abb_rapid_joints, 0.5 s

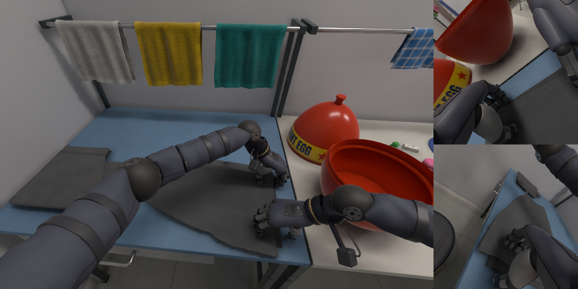R joints 56 72 -80 131 82 -41 -23, 352 -158 797, 2 7 -100, 25 97 8, 59, tips 15 8 124, 21 82 125, 4 83 125, -13 80 122, -27 82 110. L joints 71 -7 -78 55 88 -63 -42, 526 -181 796, 1 6 -100, 10 99 6, 47, tips 15 -18 124, 21 -80 125, 4 -79 125, -12 -76 122, -27 -78 109. Torso joints 610. Base. Head 0 42. Camera 131 0 1328, 74 0 -67, 0 -100 0
T_ROB_R: MoveAbsJ [55.5,71.8,-79.9,131.4,81.8,-40.7,-22.9], vmax, fine, tool0;
T_ROB_R: g_MoveTo 59.0;
T_ROB_R: Set_thumb [14.6,8.5,124.1];
T_ROB_R: Set_index [21.2,81.5,125.1];
T_ROB_R: Set_middle [4.3,83.3,125.1];
T_ROB_R: Set_ring [-12.8,80.3,121.6];
T_ROB_R: Set_little [-27.1,81.6,109.6];
T_ROB_L: MoveAbsJ [70.7,-6.7,-78.4,54.6,88.2,-63.3,-41.9], vmax, fine, tool0;
T_ROB_L: g_MoveTo 46.7;
T_ROB_L: Set_thumb [15.1,-17.6,124.1];
T_ROB_L: Set_index [20.7,-79.8,125.3];
T_ROB_L: Set_middle [4.1,-78.9,125.3];
T_ROB_L: Set_ring [-12.4,-76.0,121.8];
T_ROB_L: Set_little [-27.4,-78.1,109.3];
Set_torso [609.7];
Set_base [0.0,0.0,0.0];
Set_head [0.0,42.1];

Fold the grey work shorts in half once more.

T_ROB_R: MoveAbsJ [54.3,71.3,-80.3,130.7,82.4,-37.6,-24.5], vmax, fine, tool0;
T_ROB_R: g_MoveTo 0.0;
T_ROB_R: Set_thumb [17.1,47.2,117.2];
T_ROB_R: Set_index [20.0,57.1,121.0];
T_ROB_R: Set_middle [4.1,66.0,123.4];
T_ROB_R: Set_ring [-12.8,67.5,121.7];
T_ROB_R: Set_little [-27.1,69.8,109.6];
T_ROB_L: MoveAbsJ [73.3,-6.1,-83.6,54.6,92.5,-61.7,-41.5], vmax, fine, tool0;
T_ROB_L: g_MoveTo 0.0;
T_ROB_L: Set_thumb [17.3,-50.9,115.9];
T_ROB_L: Set_index [20.7,-55.1,120.5];
T_ROB_L: Set_middle [4.2,-62.7,122.9];
T_ROB_L: Set_ring [-12.4,-65.3,121.8];
T_ROB_L: Set_little [-27.5,-67.4,109.4];
Set_torso [608.6];
Set_base [-0.1,0.0,0.0];
